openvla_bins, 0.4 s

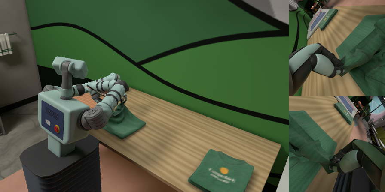R -296 121 1685, 0 90 44, 78 28 -57, 0, tips 13 27 105, 18 39 104, 2 38 105. L -170 51 1829, -1 90 44, -78 -28 56, 0, tips 12 -28 105, 17 -38 104, 4 -40 106. Base. Camera 1020, 3 -89 -45

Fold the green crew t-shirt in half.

112 145 151 128 128 128 0 128 128 128 128 128 128 128 128 128 112 144 150 128 128 128 1 128 128 128 128 128 128 128 128 128 128 128 128
